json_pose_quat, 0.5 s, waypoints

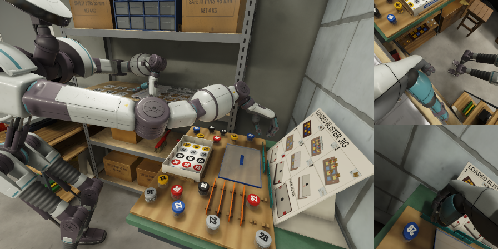R 1062 46 931, 19 -8 -98, 92 -34 21, 14, tips 21 41 153, 33 75 154, 9 76 155. L 383 348 984, -73 14 -67, -51 53 67, 119, tips 21 14 152, 30 -130 154, 6 -130 154. Base. Camera 645 -735 1352, 3 90 -44, 100 -2 4
{"right": {"position": [1.062, 0.046, 0.931], "rotation": [0.087, 0.816, 0.569, 0.057], "gripper": 0.014, "thumb": [0.021, 0.041, 0.153], "index": [0.033, 0.075, 0.154], "middle": [0.009, 0.076, 0.155]}, "left": {"position": [0.383, 0.348, 0.984], "rotation": [0.323, 0.413, -0.814, -0.251], "gripper": 0.119, "thumb": [0.021, 0.014, 0.152], "index": [0.030, -0.130, 0.154], "middle": [0.006, -0.130, 0.154]}, "base": [0.000, 0.000, 0.000]}

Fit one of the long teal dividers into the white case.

{"right": {"position": [1.065, 0.043, 0.880], "rotation": [0.089, 0.830, 0.547, 0.060], "thumb": [0.021, 0.040, 0.153], "index": [0.033, 0.075, 0.155]}}
